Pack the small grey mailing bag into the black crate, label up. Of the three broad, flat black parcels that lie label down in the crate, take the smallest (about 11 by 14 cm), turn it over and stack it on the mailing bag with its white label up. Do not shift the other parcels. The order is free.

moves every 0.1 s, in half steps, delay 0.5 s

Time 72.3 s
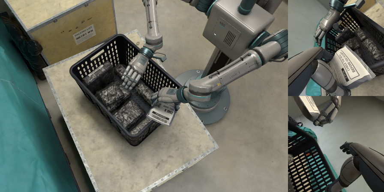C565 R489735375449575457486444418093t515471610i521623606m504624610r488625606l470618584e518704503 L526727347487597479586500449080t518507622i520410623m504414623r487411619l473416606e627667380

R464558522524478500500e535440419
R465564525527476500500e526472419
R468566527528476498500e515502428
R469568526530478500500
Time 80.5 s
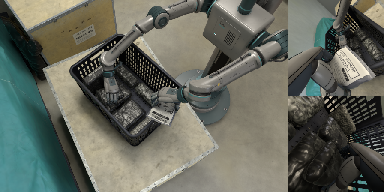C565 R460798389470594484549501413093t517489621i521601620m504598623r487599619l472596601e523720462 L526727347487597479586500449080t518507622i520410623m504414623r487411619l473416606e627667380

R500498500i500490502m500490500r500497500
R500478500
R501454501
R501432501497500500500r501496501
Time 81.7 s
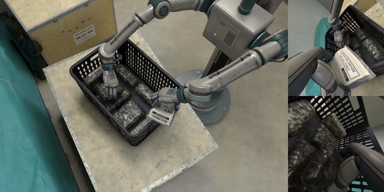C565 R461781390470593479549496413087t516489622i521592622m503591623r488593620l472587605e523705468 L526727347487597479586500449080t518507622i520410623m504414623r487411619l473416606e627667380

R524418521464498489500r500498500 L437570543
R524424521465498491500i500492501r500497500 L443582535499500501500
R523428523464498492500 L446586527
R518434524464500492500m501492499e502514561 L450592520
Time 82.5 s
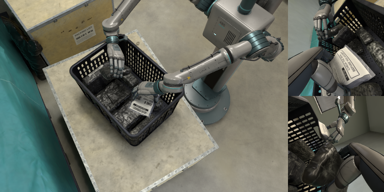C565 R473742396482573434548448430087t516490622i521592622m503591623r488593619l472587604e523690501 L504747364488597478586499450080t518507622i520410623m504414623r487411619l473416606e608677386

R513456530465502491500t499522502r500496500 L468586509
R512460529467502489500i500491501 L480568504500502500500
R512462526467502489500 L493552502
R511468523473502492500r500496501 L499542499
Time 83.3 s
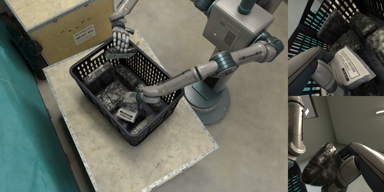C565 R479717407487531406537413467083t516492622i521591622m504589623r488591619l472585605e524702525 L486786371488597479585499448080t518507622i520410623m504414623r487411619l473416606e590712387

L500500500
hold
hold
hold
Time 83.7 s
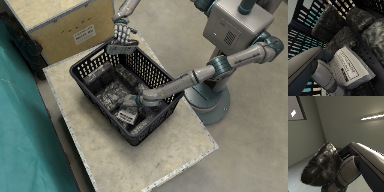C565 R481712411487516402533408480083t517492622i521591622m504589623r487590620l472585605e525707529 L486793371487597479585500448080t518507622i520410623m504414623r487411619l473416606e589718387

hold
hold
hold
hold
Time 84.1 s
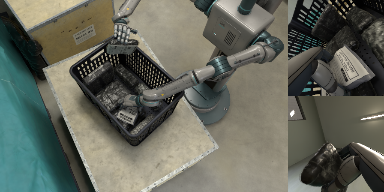C565 R481711411487516402532407481083t517492622i521591622m504589623r487590619l472585605e525707529 L486793371487597479585500448080t518507622i520410623m504414623r487411619l473416606e589718387

hold
Rt499520501
hold
hold
hold
hold
Rt499518501i500492501
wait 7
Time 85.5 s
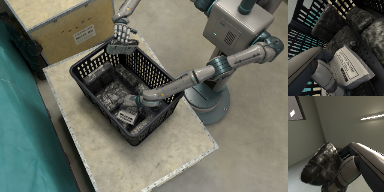C565 R481711410487516402532407481082t517493622i521591622m504589623r488590619l472585605e525707529 L486793371487597479585500448080t518507622i520410623m504414623r487411619l473416606e589718387

hold
hold
hold
hold
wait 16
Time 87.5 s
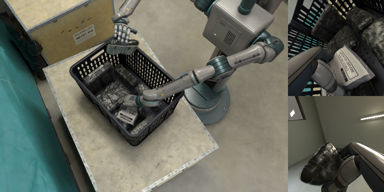C565 R481711410487516402532407481082t517493622i521591622m503588623r488591619l472585605e525707529 L486793371487597479585500448080t518507622i520410623m504414623r487411619l473416606e589718387

hold
hold
Rt498517501
hold
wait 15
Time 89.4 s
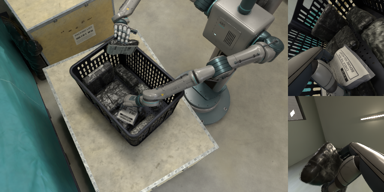C565 R481711410487516402532407481082t517493622i521591622m503588623r488590619l472585605e525707529 L486793371487597479585500448080t518507622i520410623m504414623r487411619l473416606e589718387

hold
hold
hold
hold
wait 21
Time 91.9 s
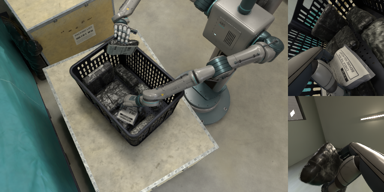C565 R481711410487516402532407481081t517493622i521591622m503588623r488590619l472585605e525707529 L486793371487597479585500448080t518507622i520410623m504414623r487411619l473416606e589718387

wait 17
Lt498493501i501503500m500501499r500499500l499499500
Lt498507499i501486495m499484496r500486497l497484493
Lt497522491i501468484m500466488r500466487l497470483
Lt497527484i500465479m500460481r500464483l496467476
L500500500t498523482i500476483m500471484r500474485l499478481
Lt499511488i500488490r500486490
Lt500503495m500495496l500496494
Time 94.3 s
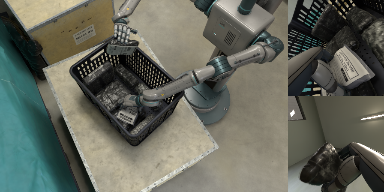C565 R481711410487516402532407481081t517493622i521591622m503588623r488590619l472585605e525707529 L486793371487597479585500448080t518507622i520409622m504413623r487411619l473416606e589718387

Lt501500500i500498498l499496495
Lt501500500
hold
hold
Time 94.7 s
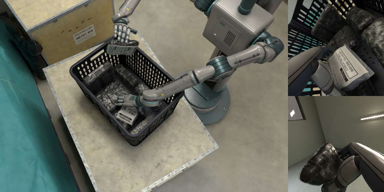C565 R481712410487516402532407481081t517493622i521591622m503588623r488590619l472585605e525707529 L486793371487597479585500448093t515534609i521374603m504373607r487373604l469382584e589718387

hold
L500488500
L500460500
L500434503504498501500
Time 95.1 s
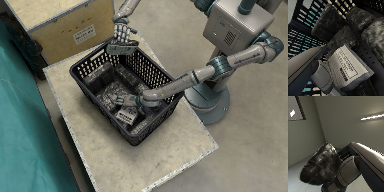C565 R481711410487516402532407481081t517493622i521591622m503588623r488590619l472585605e525707529 L486794371487597479585500448093t515537605i521369599m504368603r487367599l468376577e589718387

L501424508517494502500
L501430514528492501500
L502444515534490501500
L501456517536490502500
L501460517537490503500
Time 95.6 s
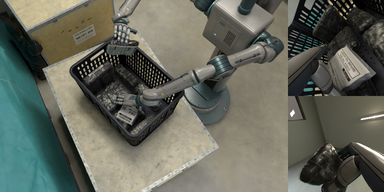C565 R481712410487516402532407481081t517493622i521591622m503588623r488590619l472585605e525707529 L486790370487597479585500448093t515537605i521369599m504368603r487367599l468376576e590715387

L501460517538490502500
L503460518537490501500
L503460518537490501500
L500458518538490502500
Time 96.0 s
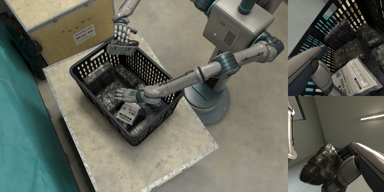C565 R481712410487516402532407481081t517493622i521591622m503588623r488590619l472585605e525707529 L487775374487599496588509454093t515537605i521369599m504368603r487367599l468376576e592708384

L501458517537490501500
L501460517537490501500
L500458518537492501500
L498456517537492501500
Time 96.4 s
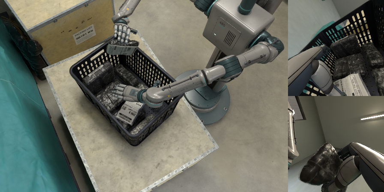C565 R481712410487516402532407481081t517494622i521591622m503588623r488590619l472585605e525707529 L487766378485596522591522465093t515537605i521369599m504368603r487367599l468376576e595707380

L497454519538492502500
L497454519538492502500e505496491
L495454517537494501500
L494450519537494501500
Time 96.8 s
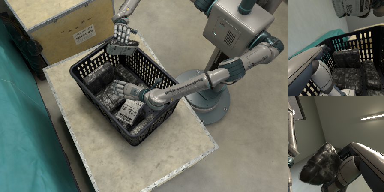C565 R481712410487516402532407481081t517494622i521590622m503588623r488590619l472585605e525707529 L487757383482586547593530479093t515537605i521369599m504368603r487367599l468376576e598705376

L494450519538494502500
L494450519538496502500
L494450519537496501500
L494450519537496501500
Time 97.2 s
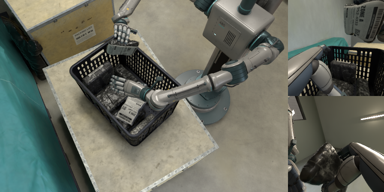C565 R481711410487516402532407481081t517494622i521590622m503588623r488590619l472585605e525707529 L486746388478570568594535494093t515537605i521369599m504368603r487367599l468376576e600705374

L493450520537496501500
L493450520538494499500
L494454519535494499500
L495464514528496501500
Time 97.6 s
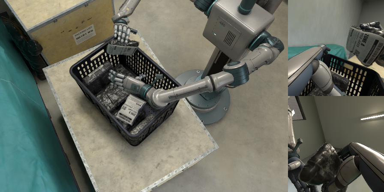C565 R481711410487516402532407481081t517494622i521590622m503588623r488590619l472585605e525707529 L485734393475547584593535508093t515537605i521369599m504368603r487367599l468376576e601705372

L496476510520498502500
hold
hold
hold
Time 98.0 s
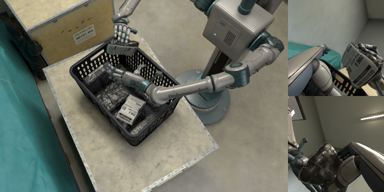C565 R481712410487516402532407481081t517494622i521590623m503588623r488590619l472585605e525707529 L483722398472522593593530521093t515537605i521369599m504368603r487367599l468376576e602705370

hold
hold
L499500501
hold
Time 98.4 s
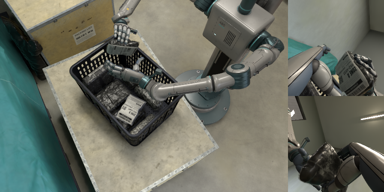C565 R481712410487516402532407481081t517494622i521590623m503588623r488590619l472585605e525707529 L482716400470508595593527527093t515537605i521369599m504368603r487367599l468376576e603706369

hold
hold
L500500500
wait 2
L496498510501508501500
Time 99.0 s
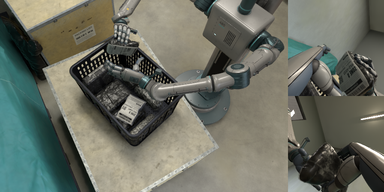C565 R481712410487516402532407481081t517494622i521590623m503588623r488590619l472585605e525707529 L482716400470508595593527527093t515537605i521369599m504368603r487367599l468376576e603706369

L493494520504518501500
L489494530507524501500
L488492538509526502500
L493490544506520502500
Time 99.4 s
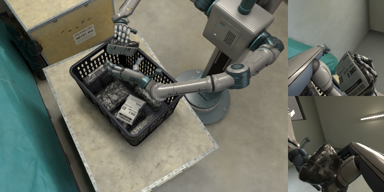C565 R481712410487516402532407481080t517494622i521590623m503588623r488590619l472585605e525707529 L482716400470508595593527527093t515537605i521369599m504368603r487367599l468376576e603706369

L499486547503510500500
L501484541501504501500
L501486533
L498494520
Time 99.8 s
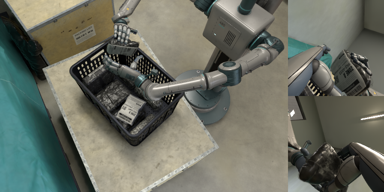C565 R481712410487516402532407481080t517494622i521590623m503588623r488590619l472585605e525707529 L481715405484504599595527514093t515537605i521369599m504368603r487367599l468376576e597711375

L499498507
Rl500500501
Rt498515501i500494501 Lt501500500i500501501
hold
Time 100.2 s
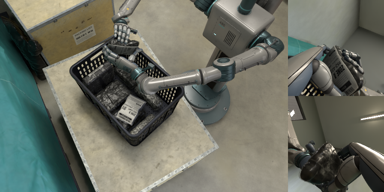C565 R481711411487516402532407481080t517494622i521590623m503588623r488590619l472585605e525707529 L481712414491502600596528508093t515537605i521369599m504368603r487367599l468376576e592714382

hold
Rt498518501i500492501
Rt499520501i500491501m501491500 Lt501494504i501507506m500506506r500506506l502505506
Lt501491509i500513511m500512511r500512511l503509512
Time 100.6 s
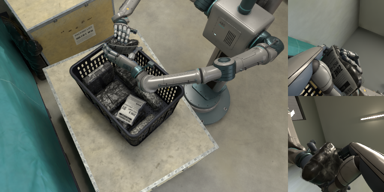C565 R481711411487516402532407481080t517494622i521590623m503588623r488591619l472585606e525707529 L481711416491501600596528508093t514537605i521369598m504368603r487367599l468376576e592713382

Lt501488510i500513511m500512510r500513511
Lt501491508i500508507m500513510r500514510l502508508
Rt498519501 L502500504t501501500i501498498m500513509r500515510l501510509
Ri500492501 Lt501504495m500514508r500514509l500511509
R500500497t497518501 Lt501492504i501507504m500503500r500504502l500503503
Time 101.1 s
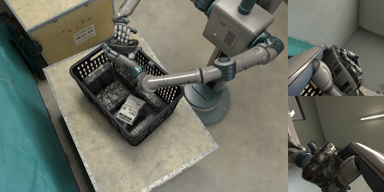C565 R481711411487516402532407481080t517494622i520589623m503588623r488591619l472584606e525707529 L481711416491501600596528508093t514536606i521371601m504371606r487370602l469378580e593713382

Rm501492499 Lt500484509i500512507m501504499r500503501
Lt501477514i499514508m501506500
Rt496517501i501493501 Lt501477512i499512506r501507503
Lt501481509
